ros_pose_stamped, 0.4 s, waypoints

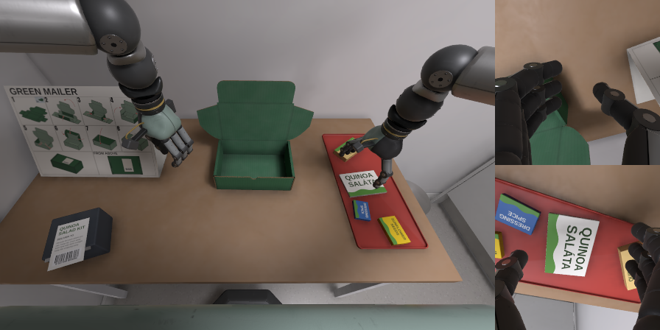R 505 -348 913, 4 5 -100, 92 38 6, 112, tips 0 -66 145, 23 64 147, 0 64 146, -23 64 147. L 489 199 995, 1 1 -100, 45 89 1, 34, tips 0 27 145, 23 -25 146, 0 -25 147, -23 -25 147. Base. Head 0 52. Camera 130 -1 1405, 61 0 -79, 0 -100 0
right_pose: {position: {x: 0.5054, y: -0.3482, z: 0.9133}, orientation: {x: 0.554, y: 0.832, z: 0.033, w: 0.005}}
right_gripper: {position: 0.1122}
right_thumb: {thumb_x: 0.0000, thumb_y: -0.0658, thumb_z: 0.1450}
right_index: {index_x: 0.0230, index_y: 0.0640, index_z: 0.1466}
right_middle: {middle_x: 0.0000, middle_y: 0.0641, middle_z: 0.1465}
right_ring: {ring_x: -0.0230, ring_y: 0.0636, ring_z: 0.1466}
left_pose: {position: {x: 0.4889, y: 0.1990, z: 0.9951}, orientation: {x: 0.232, y: 0.973, z: 0.004, w: 0.003}}
left_gripper: {position: 0.0338}
left_thumb: {thumb_x: 0.0000, thumb_y: 0.0265, thumb_z: 0.1452}
left_index: {index_x: 0.0230, index_y: -0.0249, index_z: 0.1463}
left_middle: {middle_x: 0.0000, middle_y: -0.0250, middle_z: 0.1470}
left_ring: {ring_x: -0.0230, ring_y: -0.0250, ring_z: 0.1470}
base: {forward: 0.0000, left: 0.0000, turn_left: 0.000}
head: {pan: -0.003, tilt: 0.909}

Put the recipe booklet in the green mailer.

right_pose: {position: {x: 0.5111, y: -0.3795, z: 0.8984}, orientation: {x: 0.651, y: 0.759, z: -0.002, w: 0.002}}
right_gripper: {position: 0.1120}
right_thumb: {thumb_x: 0.0000, thumb_y: -0.0657, thumb_z: 0.1451}
right_index: {index_x: 0.0230, index_y: 0.0633, index_z: 0.1463}
right_middle: {middle_x: 0.0000, middle_y: 0.0636, middle_z: 0.1465}
right_ring: {ring_x: -0.0230, ring_y: 0.0633, ring_z: 0.1465}
left_pose: {position: {x: 0.4887, y: 0.1989, z: 0.9952}, orientation: {x: 0.232, y: 0.973, z: 0.004, w: 0.003}}
left_gripper: {position: 0.0337}
left_thumb: {thumb_x: 0.0000, thumb_y: 0.0270, thumb_z: 0.1453}
left_index: {index_x: 0.0230, index_y: -0.0250, index_z: 0.1463}
left_middle: {middle_x: 0.0000, middle_y: -0.0249, middle_z: 0.1471}
left_ring: {ring_x: -0.0230, ring_y: -0.0241, ring_z: 0.1462}
base: {forward: -0.0001, left: 0.0000, turn_left: 0.000}
